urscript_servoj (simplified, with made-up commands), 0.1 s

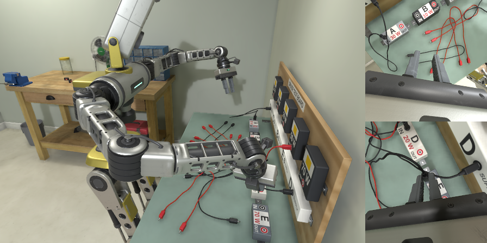R joints 83 45 -90 74 106 -60 -53, 580 -206 977, 22 45 -86, 95 -28 10, 12. L joints 89 82 -79 98 -76 77 -30, 452 390 1083, 31 -31 -90, -72 -70 0, 27. Torso joints 464. Base. Camera 491 -785 1474, -22 87 -44, 97 24 -3
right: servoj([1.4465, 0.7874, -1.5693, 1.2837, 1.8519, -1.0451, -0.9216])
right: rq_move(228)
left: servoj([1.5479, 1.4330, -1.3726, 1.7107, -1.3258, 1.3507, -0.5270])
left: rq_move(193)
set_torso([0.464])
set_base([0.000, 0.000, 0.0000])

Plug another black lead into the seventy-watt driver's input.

right: servoj([1.3921, 0.8189, -1.5756, 1.2956, 1.8996, -0.9083, -0.8671])
right: rq_move(255)
left: servoj([1.5461, 1.4335, -1.3738, 1.7118, -1.3267, 1.3478, -0.5271])
set_torso([0.465])
set_base([0.000, 0.000, 0.0005])
